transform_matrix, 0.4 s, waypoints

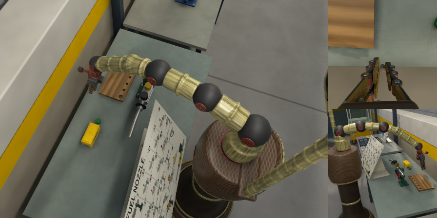R 856 -250 71, 23 3 -97, -1 100 3, 14. Base. Camera 375 526 1556, 2 -46 -89, -97 -23 9
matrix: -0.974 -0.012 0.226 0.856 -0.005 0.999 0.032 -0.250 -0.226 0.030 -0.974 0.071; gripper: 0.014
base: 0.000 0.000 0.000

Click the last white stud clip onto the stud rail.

matrix: -0.941 -0.217 0.260 0.765 -0.080 0.888 0.452 -0.271 -0.329 0.404 -0.853 0.167; gripper: 0.007
base: 0.000 0.000 0.001
